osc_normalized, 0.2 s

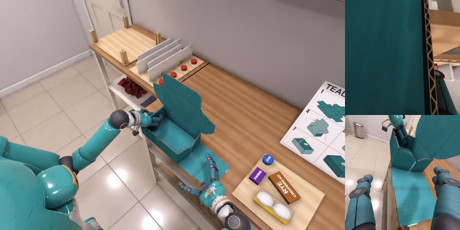R 522 -202 917, 28 91 -30, 90 -13 42, 126, tips 0 -75 145, 12 74 146, -12 74 146. L 602 107 906, 77 3 -64, -5 100 0, 5, tips 0 17 145, 12 -6 146, -12 -6 147. Base. Camera 247 -405 1646, 43 49 -76, 72 -69 -4

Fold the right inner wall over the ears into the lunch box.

[-0.057, -0.065, -0.024, -0.134, -0.276, -0.084, -0.71, 0.000, 0.051, 0.002, 0.000, -0.057, 0.001, 0.000, -0.057, 0.001, 0.000, 0.000, 0.000, 0.000, 0.000, 0.000, 1.00, 0.000, 0.000, 0.000, 0.000, 0.000, 0.000, 0.000, 0.000, 0.000, 0.000, 0.000, 0.000]
